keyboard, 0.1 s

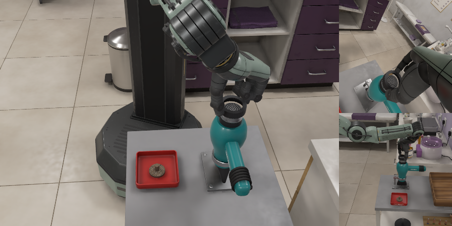R 139 501 564, 0 100 0, 85 0 53, 33, tips 20 21 148, 20 93 150, 8 54 76, -13 52 68. Base. Camera 747, 0 68 73, 100 0 0

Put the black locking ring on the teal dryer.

> f1 x15
